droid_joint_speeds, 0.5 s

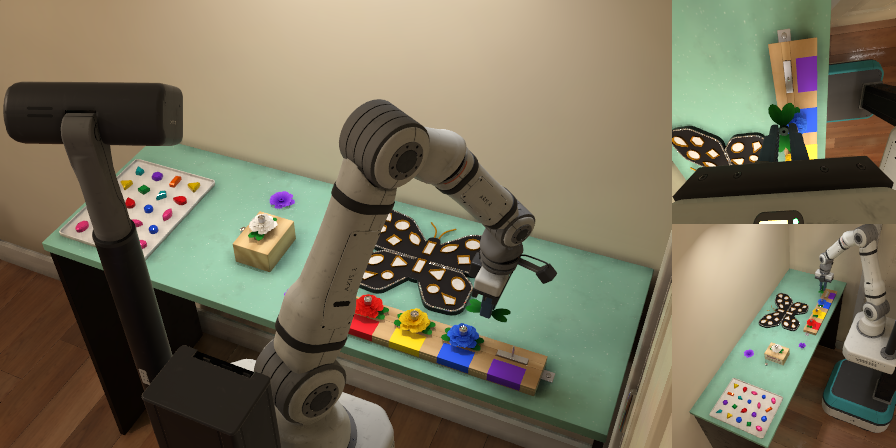R joints 30 19 123 7 39 -124, 429 -191 122, 1 8 -100, -100 3 -1, 14. Torso joints 462. Base. Camera -612 -449 1267, 66 36 -66, 44 -90 -5

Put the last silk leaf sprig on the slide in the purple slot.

[0.23, 0.23, -0.08, 0.00, -0.12, -0.26, 0.94, 0.000, 0.000, 0.000, 0.000]
